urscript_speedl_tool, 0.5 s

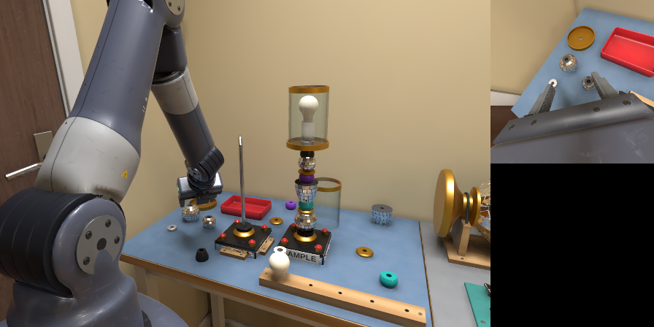R -151 352 808, -24 70 67, 94 0 34, 75. Base. Camera 458, -1 29 96, 100 4 0

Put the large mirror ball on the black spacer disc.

speedl(in_tool([0.073, -0.013, 0.114, 0.05, -0.02, -0.06]), a=5)
rq_move(82)
set_base([0.000, 0.000, 0.000])
